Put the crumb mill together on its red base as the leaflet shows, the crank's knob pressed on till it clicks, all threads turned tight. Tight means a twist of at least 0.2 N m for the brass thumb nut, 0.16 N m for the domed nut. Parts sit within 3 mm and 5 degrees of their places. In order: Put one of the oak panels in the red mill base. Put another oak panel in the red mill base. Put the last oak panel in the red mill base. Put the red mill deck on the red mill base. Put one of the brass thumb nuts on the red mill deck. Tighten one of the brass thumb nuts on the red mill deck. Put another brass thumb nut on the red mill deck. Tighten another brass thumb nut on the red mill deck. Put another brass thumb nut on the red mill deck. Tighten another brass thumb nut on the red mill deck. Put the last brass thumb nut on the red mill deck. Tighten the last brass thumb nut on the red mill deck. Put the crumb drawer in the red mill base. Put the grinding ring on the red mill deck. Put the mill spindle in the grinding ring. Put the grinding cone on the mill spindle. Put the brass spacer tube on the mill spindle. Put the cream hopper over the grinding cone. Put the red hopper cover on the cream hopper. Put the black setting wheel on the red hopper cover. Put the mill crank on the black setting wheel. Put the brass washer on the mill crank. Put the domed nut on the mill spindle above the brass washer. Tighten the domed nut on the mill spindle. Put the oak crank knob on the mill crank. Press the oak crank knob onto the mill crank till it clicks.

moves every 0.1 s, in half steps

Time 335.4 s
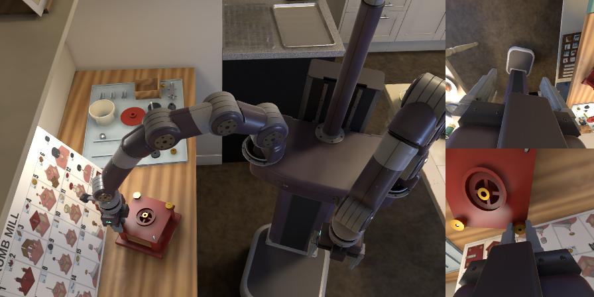C551 R415796405500600500493500400025e461688418 L569740352500600499404500528094e603635391

hold
R502502503497548500500
R502502503497596500500
R502502503499612498500
R502502503499614498500
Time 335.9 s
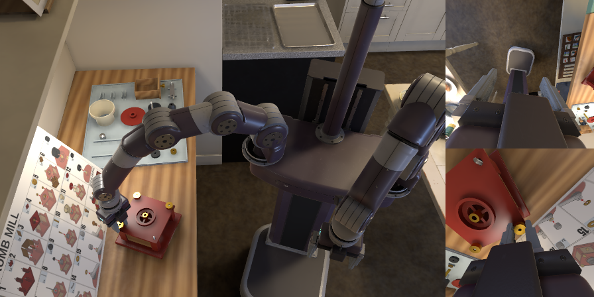C551 R415796405500600499432499427025e461688419 L569740352500600499404500528094e603635391

R502502503499616498500
R502502503499616498500
R502502503500616500500
R502502503500616500500
R502502503497614500500
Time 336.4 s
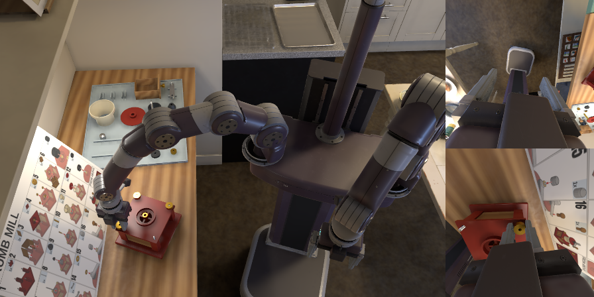C551 R415796405499600499404499528025e461687419 L569740352500600499404500529094e603635391

R502502503497614500500
R502502503499614498500
R502502503499614498500
R502502503497614500500
R502502503497614500500
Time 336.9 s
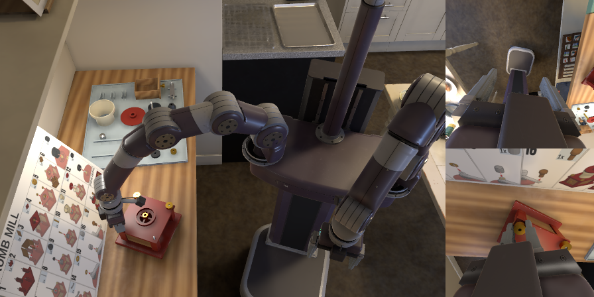C551 R415796405498600500480500598025e461687419 L569740352500600499404500529094e603635391

R502502503499616498500
R502502503499616498500
R502502503497614500500
R502502503498614501500
R502502503500614500500
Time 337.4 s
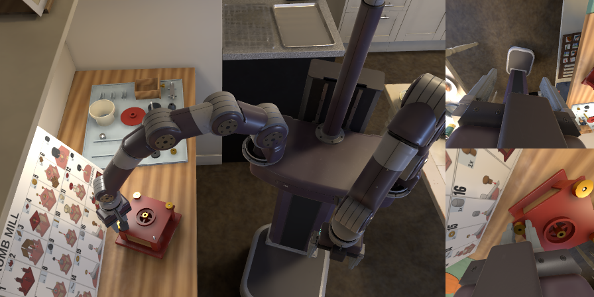C551 R415796405499600501578500563025e461687418 L569740352500600499404500528094e603635391

R502502503499614498500
R502502503497614500500
R502502503498616501500
R502502503500614500500
R502502503500614500500
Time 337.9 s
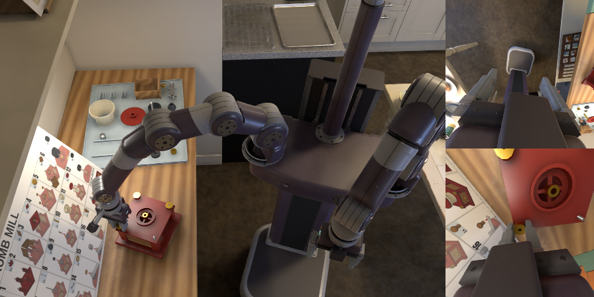C551 R415796405500600501591500460025e461688418 L569740352500600499404500529094e603635391

R502502503498616501500
R502502503498606501500
R502502503499566498500
hold
R502502503500504500500
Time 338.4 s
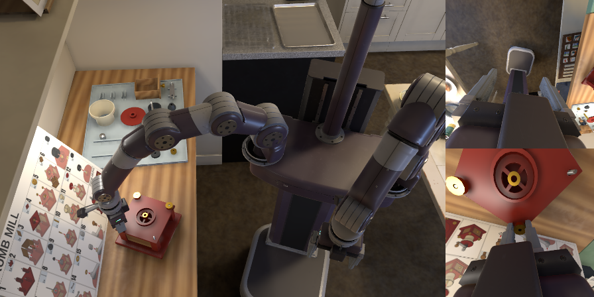C551 R415796405501600500551500414025e461688419 L569740352500600499404500529094e603635391

hold
R502502503500500500510
R502502503500500500506
hold
hold
R506496501501492502500
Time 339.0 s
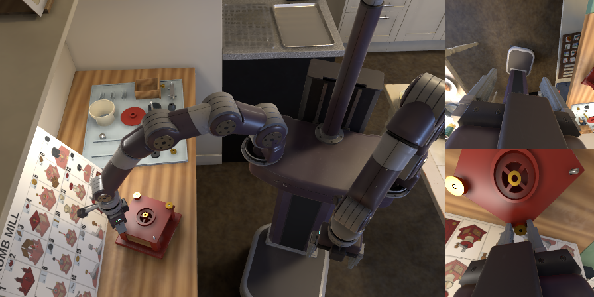C551 R415797405501600500551500414031e461689419 L569740352500600499404500529094e603635392

R506496501501454502500
R503496500500412500500
R501496502500394500500
R501498502501390502500
R501498502501390502500
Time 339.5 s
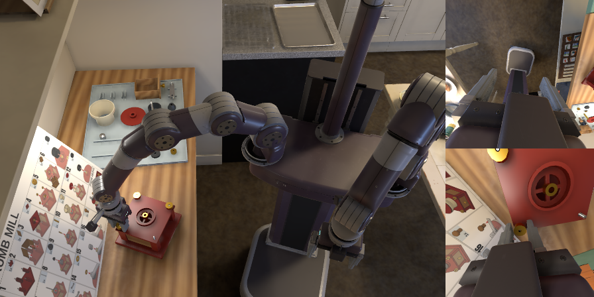C551 R415797405500600501593500464031e461688418 L569740352500600499404500528094e603635392

R501496502500392500500
R503496500500392500500
R503498500501390502500
R502498503501390502500
R502496503500392500500
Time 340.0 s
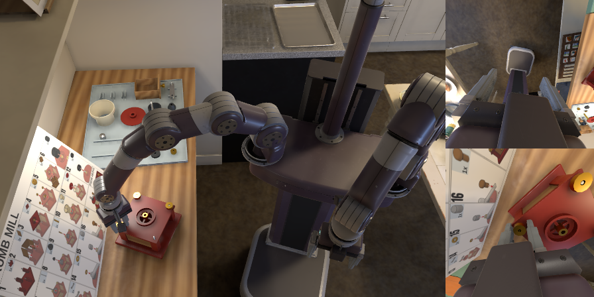C551 R415797405499600501570500572031e461688418 L569740352500600499404500529094e603635392

R501496502500392500500
R501496502501392502500
R503498500501390502500
R503498500501390502500
R503498500503392500500
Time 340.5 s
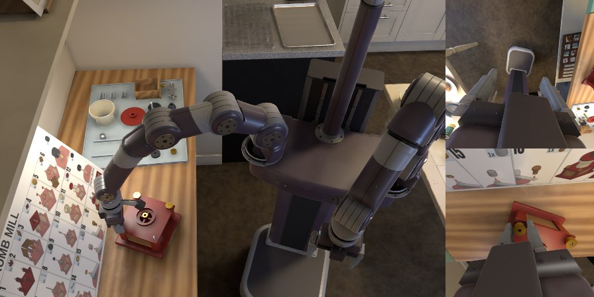C551 R415797405498600499472500596031e461687419 L569740352500600499404500529094e603635392

R502496503503390500500
R501498502501390502500
R503498500501392502500
R504496502501392502500
R503496500500390500500
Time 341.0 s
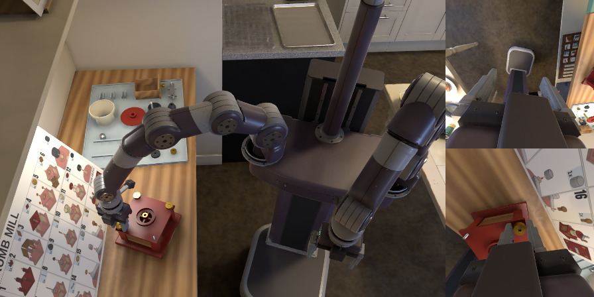C551 R415797405499600499403499523031e461687419 L569740352500600499404500529094e603635392

R501498502502390499500
R501498502501390502500
R503496500501390502500
R504496502501392502500
R501498502501390502500
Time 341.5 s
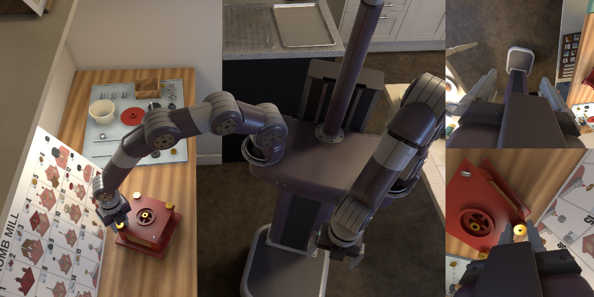C551 R415796405501600499432500427031e461688419 L569740352500600499404500529094e603635392

R501498502501398502500
R503498500500438500500
R504498502500480500500
hold
hold
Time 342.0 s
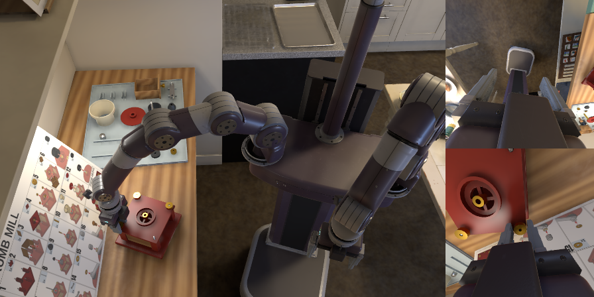C551 R415797405501600500475500403031e461688419 L569740352500600499404500529094e603635392

R503496500498500501495
hold
hold
R501498502500500500495
hold
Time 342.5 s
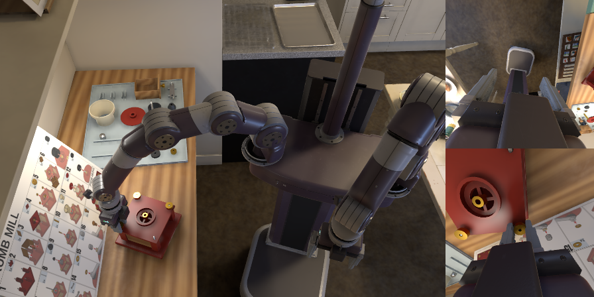C551 R415797405501600499475500403025e461688419 L569740352500600499404500528094e603635392

R502498503500500500495
R502498503500508500500
R502498503500548500500
R502498503499590498500
R502498503499606498500
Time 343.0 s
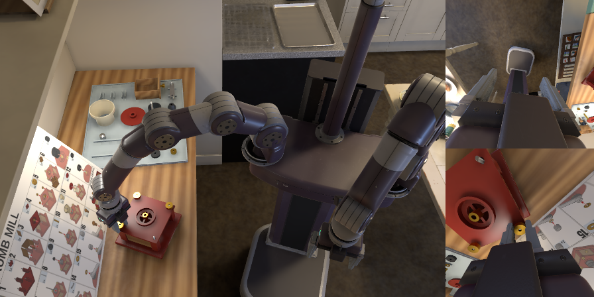C551 R415797405501600499434500425025e461688419 L569740352500600499404500528094e603635392

R502498503499610498500
R502498503499610498500
R502498503500610500500
R502498503500610500500
R502498503499610498500
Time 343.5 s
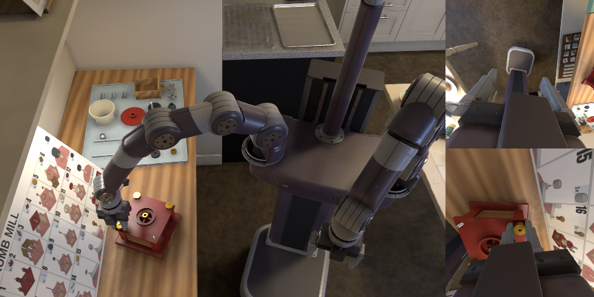C551 R415797405499600499402500520025e461688419 L569740352500600499404500528094e603635392

R502498503499610498500
R502498503499610498500
R502498503497608500500
R502498503497610500500
R502498503499612498500
